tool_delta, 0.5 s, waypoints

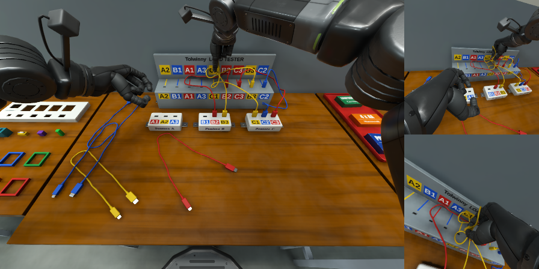R 47 253 534, -3 100 5, 7 -5 100, 0, tips 15 37 124, 17 56 125, 6 45 63, -10 43 56, -22 41 51. L -131 236 330, 70 71 6, 9 0 -100, 15, tips 17 -26 107, 17 -69 107, 6 -44 74, -10 -40 66, -21 -39 59. Base. Head 0 36. Camera 423, 0 76 65, 100 0 0

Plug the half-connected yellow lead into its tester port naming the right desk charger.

R499501530499500500500t501511497i502487495m500500500r500500500l500500500 L495498492498501502501t500500500i500500500m500500500r500499500l500500500 B500500500 E499500
